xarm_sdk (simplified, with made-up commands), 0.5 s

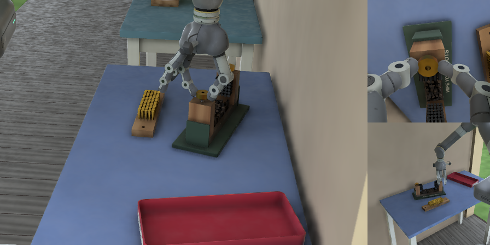R 619 -18 156, 0 0 -100, -81 59 0, 26, tips 0 -27 175, 30 95 177, 0 22 177, -30 108 170. Camera 414 -1291 729, 11 88 -46, 99 -11 4
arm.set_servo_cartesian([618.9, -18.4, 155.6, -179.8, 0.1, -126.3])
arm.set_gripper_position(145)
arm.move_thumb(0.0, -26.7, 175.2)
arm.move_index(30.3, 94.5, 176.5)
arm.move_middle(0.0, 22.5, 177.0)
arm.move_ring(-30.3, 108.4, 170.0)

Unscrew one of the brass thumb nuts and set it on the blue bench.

arm.set_servo_cartesian([618.9, -18.8, 178.4, -179.8, 0.1, -130.0])
arm.set_gripper_position(55)
arm.move_thumb(0.0, -13.8, 171.0)
arm.move_index(30.3, 94.1, 176.7)
arm.move_middle(0.0, 3.6, 169.8)
arm.move_ring(-30.3, 109.1, 169.4)
